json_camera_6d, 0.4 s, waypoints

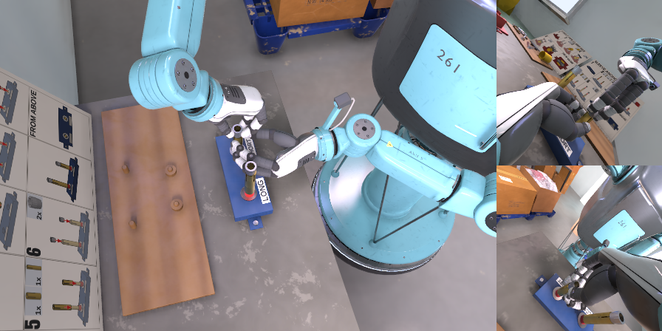R -19 -62 729, -4 46 89, 93 -30 19, 10, tips 15 34 124, 24 60 125, 6 57 125. L -13 -44 760, -93 -35 15, 38 -82 43, 12, tips 15 -33 124, 21 -60 125, 5 -60 125. Base. Camera 720, 3 -45 -89
{"right": {"position": [-0.019, -0.062, 0.729], "rotation": [-0.359, -0.835, 0.417, 0.933, -0.303, 0.194], "gripper": 0.010, "thumb": [0.015, 0.034, 0.124], "index": [0.024, 0.060, 0.125], "middle": [0.006, 0.057, 0.125]}, "left": {"position": [-0.013, -0.044, 0.760], "rotation": [0.029, -0.452, -0.892, 0.378, -0.821, 0.428], "gripper": 0.012, "thumb": [0.015, -0.033, 0.124], "index": [0.021, -0.060, 0.125], "middle": [0.005, -0.060, 0.125]}, "base": [0.000, 0.000, 0.000]}

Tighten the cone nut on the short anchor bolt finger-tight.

{"right": {"position": [-0.020, -0.062, 0.729], "rotation": [0.541, -0.737, 0.404, 0.840, 0.497, -0.218], "gripper": 0.000, "thumb": [0.017, 0.044, 0.121], "index": [0.023, 0.053, 0.123], "middle": [0.006, 0.053, 0.123]}, "left": {"position": [-0.013, -0.044, 0.760], "rotation": [0.029, -0.451, -0.892, 0.377, -0.821, 0.428], "gripper": 0.000, "thumb": [0.016, -0.044, 0.121], "index": [0.020, -0.052, 0.123], "middle": [0.004, -0.057, 0.124]}, "base": [0.000, 0.000, 0.000]}
